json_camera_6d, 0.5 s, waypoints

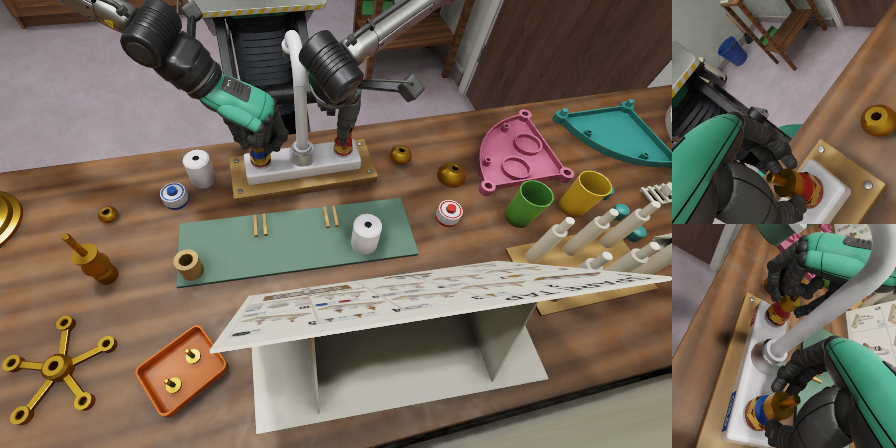R -133 -139 646, -5 54 84, 100 5 3, 24, tips 13 27 124, 24 66 124, 6 65 125, -9 41 57, -22 41 51. L 15 -165 672, -5 54 84, -16 83 -54, 25, tips 16 -26 124, 24 -66 125, 5 -65 125, -10 -41 57, -22 -40 53. Base. Camera 1335, 5 -54 -84
{"right": {"position": [-0.133, -0.139, 0.646], "rotation": [0.026, -0.842, 0.539, 0.998, 0.050, 0.030], "gripper": 0.024, "thumb": [0.013, 0.027, 0.124], "index": [0.024, 0.066, 0.124], "middle": [0.006, 0.065, 0.125], "ring": [-0.009, 0.041, 0.057], "little": [-0.022, 0.041, 0.051]}, "left": {"position": [0.015, -0.165, 0.672], "rotation": [0.986, 0.163, -0.041, -0.159, 0.826, -0.540], "gripper": 0.025, "thumb": [0.016, -0.026, 0.124], "index": [0.024, -0.066, 0.125], "middle": [0.005, -0.065, 0.125], "ring": [-0.010, -0.041, 0.057], "little": [-0.022, -0.040, 0.053]}, "base": [0.000, 0.000, 0.000]}

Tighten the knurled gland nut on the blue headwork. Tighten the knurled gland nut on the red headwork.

{"right": {"position": [-0.133, -0.139, 0.646], "rotation": [-0.386, -0.787, 0.482, 0.921, -0.298, 0.250], "gripper": 0.037, "thumb": [0.014, 0.021, 0.124], "index": [0.024, 0.072, 0.125], "middle": [0.006, 0.073, 0.125], "ring": [-0.010, 0.040, 0.064], "little": [-0.021, 0.039, 0.058]}, "left": {"position": [0.015, -0.165, 0.672], "rotation": [0.938, -0.263, 0.224, 0.342, 0.801, -0.492], "gripper": 0.037, "thumb": [0.015, -0.020, 0.124], "index": [0.024, -0.073, 0.125], "middle": [0.006, -0.072, 0.125], "ring": [-0.010, -0.040, 0.064], "little": [-0.021, -0.040, 0.056]}, "base": [0.000, 0.000, 0.000]}
